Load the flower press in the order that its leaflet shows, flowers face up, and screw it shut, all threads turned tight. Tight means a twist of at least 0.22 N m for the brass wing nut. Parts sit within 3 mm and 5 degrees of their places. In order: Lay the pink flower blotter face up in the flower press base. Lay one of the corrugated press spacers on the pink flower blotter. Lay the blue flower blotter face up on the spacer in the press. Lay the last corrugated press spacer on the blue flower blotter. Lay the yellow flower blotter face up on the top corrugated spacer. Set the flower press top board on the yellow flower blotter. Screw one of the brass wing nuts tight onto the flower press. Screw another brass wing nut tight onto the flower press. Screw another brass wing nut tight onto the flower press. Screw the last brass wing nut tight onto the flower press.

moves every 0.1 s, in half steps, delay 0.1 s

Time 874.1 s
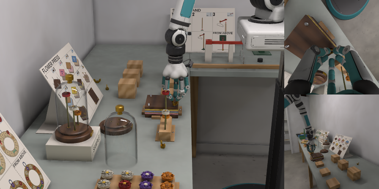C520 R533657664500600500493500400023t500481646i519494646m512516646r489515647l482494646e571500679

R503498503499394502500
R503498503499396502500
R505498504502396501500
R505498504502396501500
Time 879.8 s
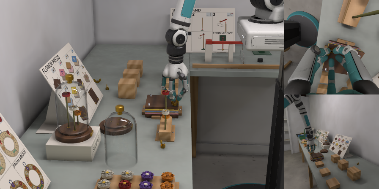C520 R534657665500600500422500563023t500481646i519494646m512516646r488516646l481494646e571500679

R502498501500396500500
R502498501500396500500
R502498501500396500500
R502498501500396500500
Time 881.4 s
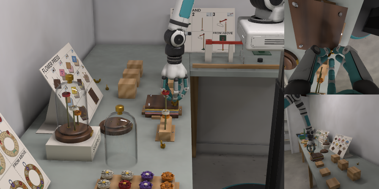C520 R532658665500600500568500426023t500481646i519494646m512516646r488516646l481494646e570501679

R503520503499528502500
R502508505499574502500
R506500507500598500500
R506498507500604500500
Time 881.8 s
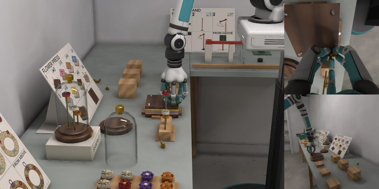C520 R532661665500600500540500408023t500481646i518493646m512516646r489517647l481494646e568504679

R507498505500604500500i500501501
R507498505498604499500r500498500
R507498503498604499500
R507498503500606500500i501502500
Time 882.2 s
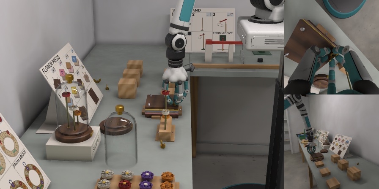C520 R533661666500600500463500407024t500481646i518493647m512516646r489518647l481494646e568503679

R507500503500604500500r500497499
R506500500500604500500r500496499
R506498500500604500500
R507498498498604499500r499496499
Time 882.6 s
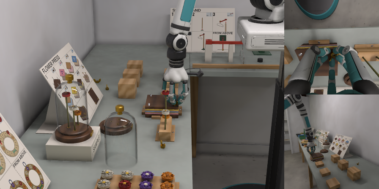C520 R534661666500600500408500461023t500481646i519494647m512516646r489517647l481494646e568503679

R507498498498602499500
R505498498500600500500
R503498497500602500500
R503498497499604502500r498496499
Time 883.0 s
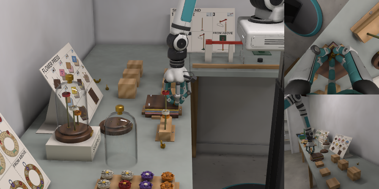C520 R535661665500600500407500537023t500481646i519494647m512516646r490516647l481494646e568503678

R503498497499604502500
R501498496498604499500r498497499
R499500497498604499500i499501499
R499498497500604500500
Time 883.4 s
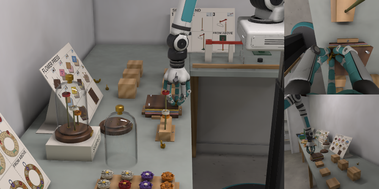C520 R535661664500600500461500592022t500481646i519494647m512516646r489515646l481494646e569503678

R499498497500604500500
R498498499500604500500
R497498501500604500500r499498500
R497498501499604502500r499499500
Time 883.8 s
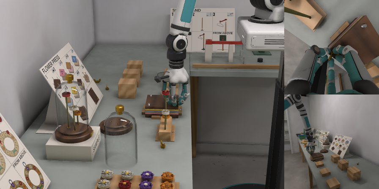C520 R534662663500600500538500592022t500481646i519494646m512516646r488514646l481494646e568504677

R497498501499586502500i499502500
R499498502498544499500
hold
hold
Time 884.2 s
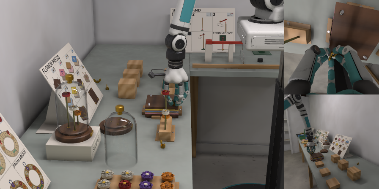C520 R533662663500600500577500563023t500481646i518494647m512516646r488515646l481494646e568504677

Rr500499500
R504492501502490501500r500499500
R506480502502472501500r500500499
R506476502500450500500i500502499r500500499
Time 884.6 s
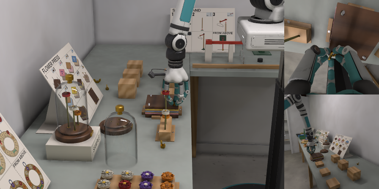C520 R533661663500600500573500568023t500481646i518494647m512516646r488515647l481494646e568504677

R505480508500424500500r501501500
R502488511500406500500i500499500
R501494509500398500500
R501496503500396500500
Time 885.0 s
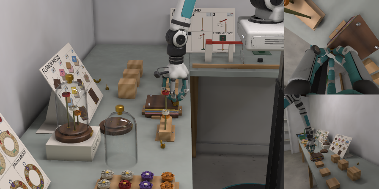C520 R534657664500600500522500598023t500481646i518495646m512516646r489515646l481494646e571500679

R502498501500396500500
R502498501500396500500
R501498503500396500500
R501498503500394500500
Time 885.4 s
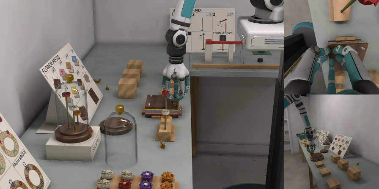C520 R534657664500600500445500584023t500481646i518494646m512516646r489515646l481494646e571500679

R504498501500394500500
R504498501500396500500
R502498501500396500500
R501498503500396500500
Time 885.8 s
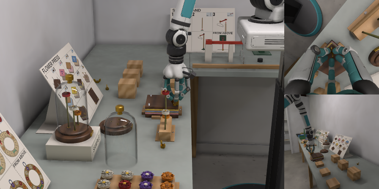C520 R534657664500600500402500519023t500481646i518494646m512516646r489515646l481494646e571500679

R501498503500396500500
R502498501500394500500
R502498501500394500500
R504498501500396500500
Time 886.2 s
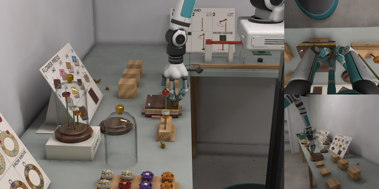C520 R534657664500600500418500443023t500481646i518494646m512516646r489515646l481494646e571500679

R503498503499396502500
R501498503499396502500
R502498501502396501500
R502498501502394501500
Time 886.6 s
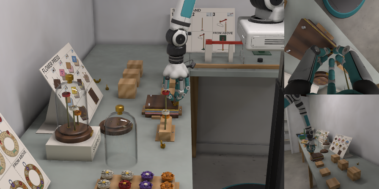C520 R534657665500600500483500401023t500481646i518494646m512516646r489515646l481494646e571500679

R500498500500394500500
R499498497500396500500
R501498496500396500500
R503500497500400500500
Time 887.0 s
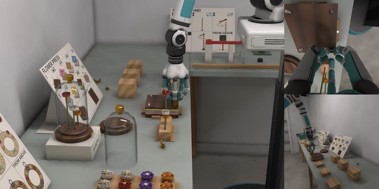C520 R533657664500600500559500420023t500481646i518494646m512516646r489515646l481494646e571500679

R503502497500418500500
R504506500499442502500
R504518501499470502500
R504524501
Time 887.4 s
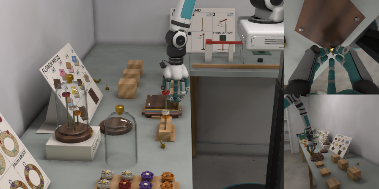C520 R534658663500600500593500462023t500481646i518494646m512516646r489515646l481494646e570501678

R502516501
hold
R501498503500500500500
hold
R501498503500510500500
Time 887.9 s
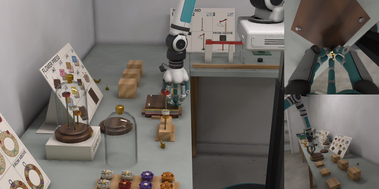C520 R534662663500600500593500463023t500481646i518494646m512516646r489515646l481494646e568504677

R499498502500548500500
R496498500500586500500
R497498503500602500500
R498498506500604500500
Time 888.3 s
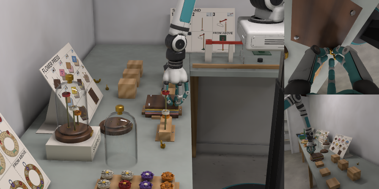C520 R533662663500600500575500434023t500481646i518494646m512516646r489515646l481494646e568504677

R500498506500604500500m499500500
R502498507500604500500
R502498507498604499500
R503498508498604499500
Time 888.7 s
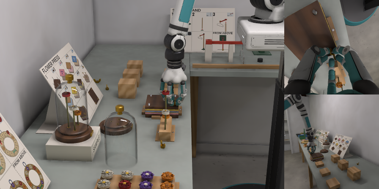C520 R532662664500600500506500400023t500481646i518494646m512516646r489515646l481494646e568504678

R503498508500604500500
R506498507500604500500t500499501
R506498507500604500500
R507498505500604500500
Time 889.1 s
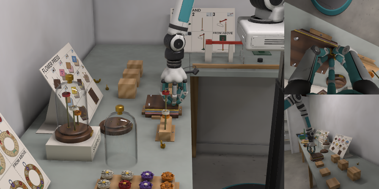C520 R532662665500600500433500426022t500481646i518494646m512516646r489515646l481494646e567504679

R507498505500604500500
R507498503500604500500
R506500502499604502500
R506500502499604502500t500498500
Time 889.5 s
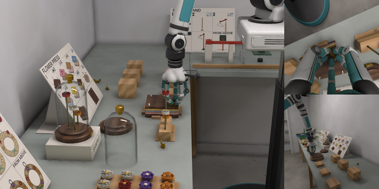C520 R533662666500600500400500496023t500481647i518494646m512516647r489515646l481494646e568504679

R506498500498604499500
R507498498498604499500t500499500
R507498498500606500500
R507498498500604500500m498500500
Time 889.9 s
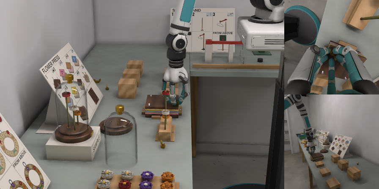C520 R534662666500600500427500568024t500480647i518494646m512516647r489515646l481494646e568504679

R505498498499602502500
R505498498499600502500m498499500
R505500498498602499500
R503500497498600499500m497499499
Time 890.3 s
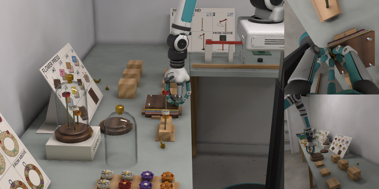C520 R535662665499600500496500600024t500480647i518494646m512516647r489515646l481494646e568503678

R503498499500568500500t500501500
R502498501500526500500
hold
R504498501m496500499
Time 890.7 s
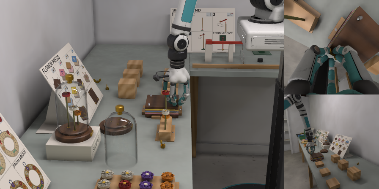C520 R535662664500600500544500590023t500480647i518494646m512515647r489515646l481494646e568503678

R504498501500500500500
hold
hold
R505486504500482500500
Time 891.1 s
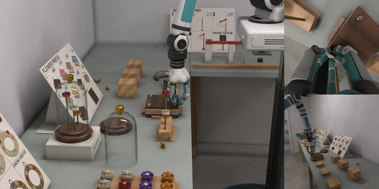C520 R535662664500600500544500590023t500480647i518494646m512515647r489515646l481494646e568503678

R504476506500458500500
R499476504500432500500
R491484501500410500500
R491492501500400500500m501500500
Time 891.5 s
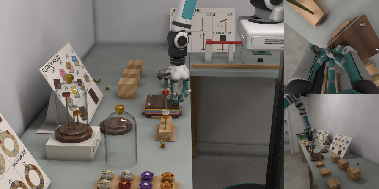C520 R535658665500600500516500599022t500481647i518494646m509516646r489515646l481494646e570501679

R497496501499396502500m502500500
R501498503499396502500
R503498503500396500500
R502498501500394500500
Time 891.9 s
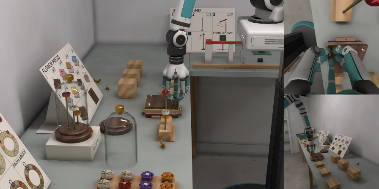C520 R534658664499600500442500581022t500481647i518494646m510515646r489515646l481494646e571500679

R502498501500394500500m501500500
R502498501502396501500
R501498503502396501500
R501498503500394500500
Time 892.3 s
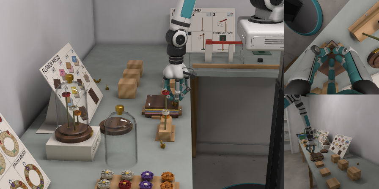C520 R534657664500600500401500515022t500481647i518494646m511515646r489515646l481494646e571500679

R501498503500394500500
R502498501500396500500
R504498501500396500500
R504498501500394500500
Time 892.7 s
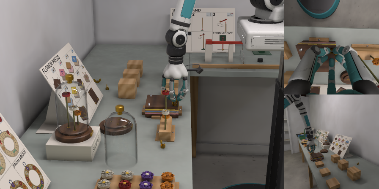C520 R534657665500600500421500439023t500481647i518494646m511515646r489515646l481494646e570501679

R502498501500394500500
R501498503500396500500
R500498504499398502500
R499498504499400502500
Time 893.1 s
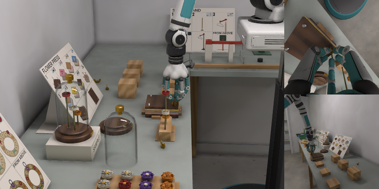C520 R534657664500600500488500401023t500481647i518494646m511515646r489515646l481494646e570501679

R497498503502398501500
R497498501502396501500
R498500499500412500500
R498504499500434500500
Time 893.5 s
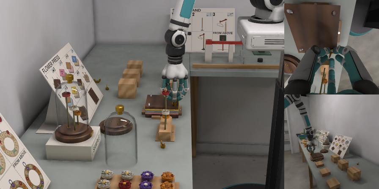C520 R533657665500600500562500421023t500481647i518494646m511515646r489515646l481494646e570501679

R500514500500462500500
R502524501500490500500
R503520503499532502500
R504508506499574502500l501500500
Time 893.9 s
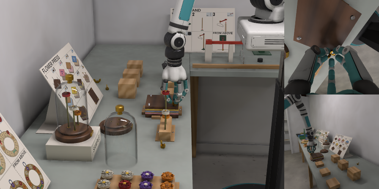C520 R532661664500600500583500444023t500481647i518494646m511515646r489515646l481494646e568503678

R503498508500596500500
R504498506498600499500i501502500
R504498506498600499500i502502500
R506498507500600500500
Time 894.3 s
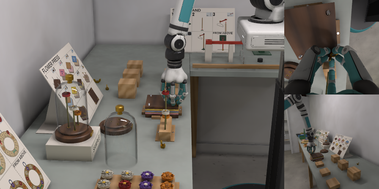C520 R533662665500600500532500405023t500481647i517492646m511515646r489516647l482494646e567504679

R507498505500600500500i502503501
R507498503500600500500i502502501
R507498503500600500500i502502501
R507498503500596500500r500498500
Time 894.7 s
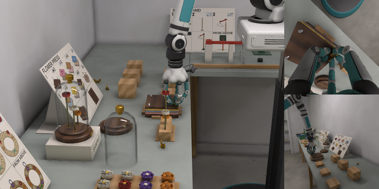C520 R534662666500600500458500409023t500481647i518494647m511515646r489517647l482494646e568504679

R506498502500566500500r499497499
hold
hold
Rr499496499
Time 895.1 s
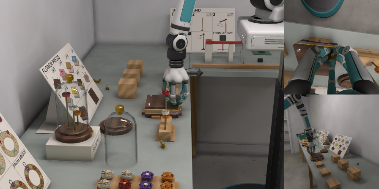C520 R534662666500600500421500439023t500481647i519495647m511516646r489517647l482494646e568504679

R502498501500502500500
R502500501499522502500
R502500501497544501500
R502498501498556499500
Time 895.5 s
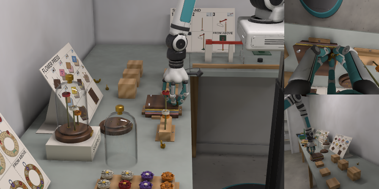C520 R534662666500600500417500444023t500481647i519494647m511515646r489516647l482494646e568504679

R502498501500560500500
R504498500500568500500
R504498500500576500500
R503498499500568500500i500501499
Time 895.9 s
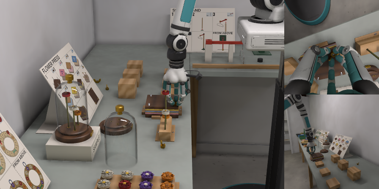C520 R534662665500600500401500488022t500481647i519494647m511515646r489515646l482494646e568504678

R503498499500554500500i500502499
R502498501500532500500
hold
Rr499499500
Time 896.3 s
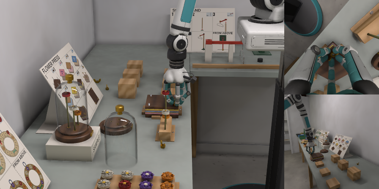C520 R535662665500600500404500528022t500481647i519493647m511515646r489515646l482494646e568504678

Ri500503500
hold
Ri499504500
hold
Ri499504499
R504498501499514502500
R503498499499546502500i499504499
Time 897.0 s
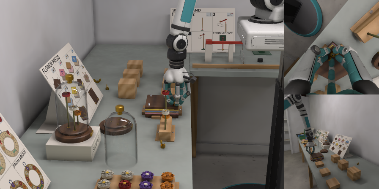C520 R535662665500600500404500528023t500481647i519493647m511515646r489515647l482494646e568504678

R503498499498570499500
R503498499498580499500i500505499
R503498499500582500500i500505499
R501498498500580500500
